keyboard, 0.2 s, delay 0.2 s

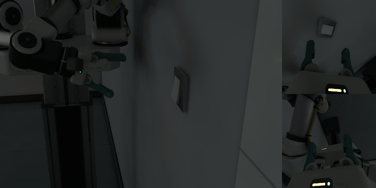R -250 62 811, 0 100 0, -98 0 -18, 72. L -58 228 697, 92 34 18, -34 94 -6, 72. Camera 1463, 0 36 93, 100 -1 0

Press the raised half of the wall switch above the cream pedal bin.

esc
